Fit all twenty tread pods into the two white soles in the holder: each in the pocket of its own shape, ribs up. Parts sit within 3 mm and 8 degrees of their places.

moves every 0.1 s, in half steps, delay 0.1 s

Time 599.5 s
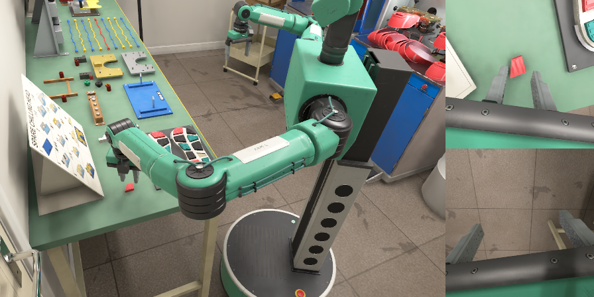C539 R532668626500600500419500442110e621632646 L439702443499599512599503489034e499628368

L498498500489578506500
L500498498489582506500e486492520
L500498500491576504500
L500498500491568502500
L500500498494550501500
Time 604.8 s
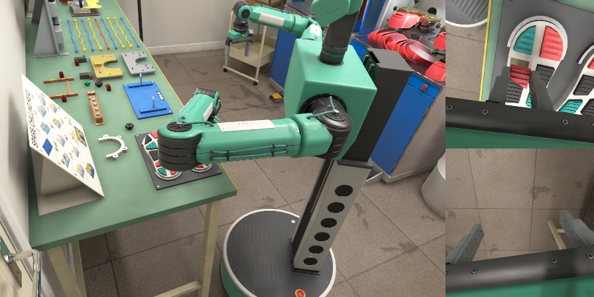C539 R532668626500600500419500442110e620632646 L497700487499600500412499453028e485624397

hold
hold
hold
L504512493500498500500
L504524491
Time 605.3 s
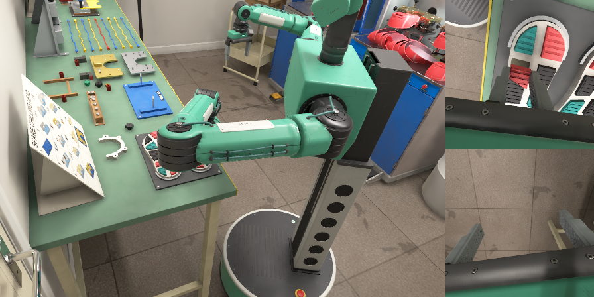C539 R532668626500600500419500442110e620632646 L497701487499600500412499453028e485625398

L504522493
L503514496
L502512498
L502512498
hold
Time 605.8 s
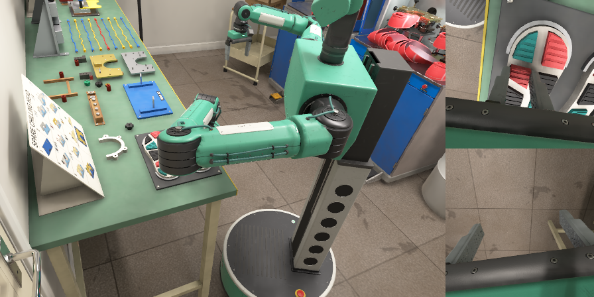C539 R532667626500600500419500442110e620632646 L497705486499600500412499452028e485627397

hold
L503502496
L503494496
L503492496
L502490498
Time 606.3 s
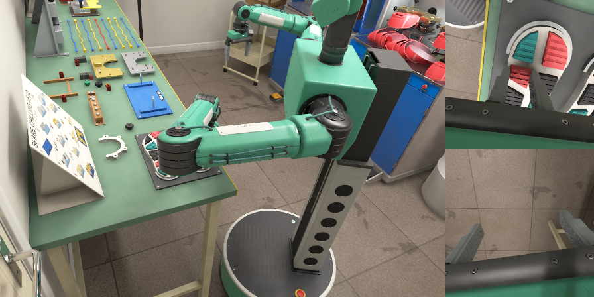C539 R531668626500600500419500442110e620632646 L497705486499600500412500452028e485628397

L502494500
L500498502500498500500e497496505
L500502502e498498508
L500504500e497500504
L502508498
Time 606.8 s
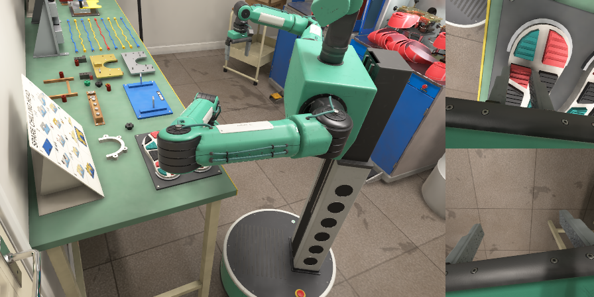C539 R532668626500600500419500442110e620632646 L497705486500600500413500451028e485627398

L503510496
hold
hold
L501504496500500500510
L501504496500500500505
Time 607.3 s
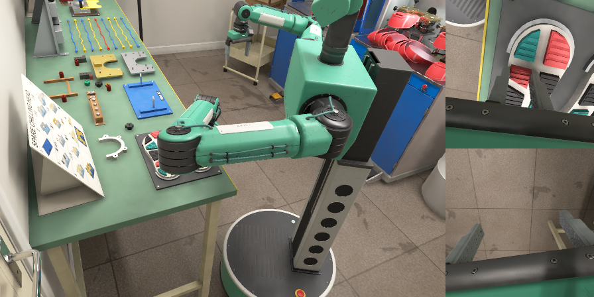C539 R532668626500600500419500442110e620632646 L497706486499600500413499451028e485627398

hold
hold
L502498498
L502492498
L502480498
L502454498
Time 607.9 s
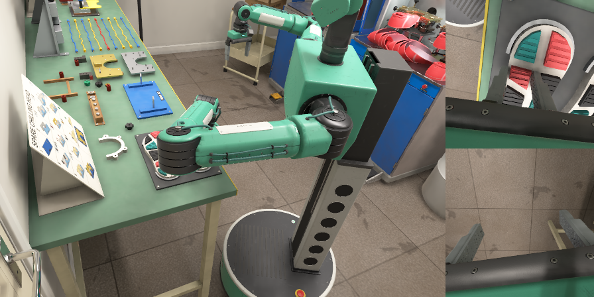C539 R532668626500600500419500442110e620632646 L497706486499600500413499451033e485627398

L502428498
L500408498
L498400500500500500540e507440497
L486398507500500500540
L468400518498500498540
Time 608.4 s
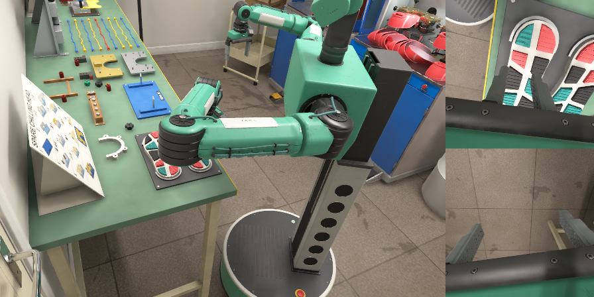C539 R532668626500600500419500442110e620632646 L497687486499600500413499451036e486616396

L440416533498500498540
L415436548500500500536
L401464556
L399484557500498500500
L406496553
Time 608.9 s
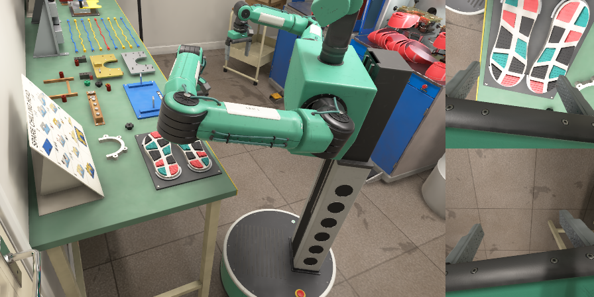C539 R532668626500600500419500442110e620632646 L479667497500600500413500451110e485608404

L422498543e490504559
L450500527e494502542
L475500513e497500524
hold
hold
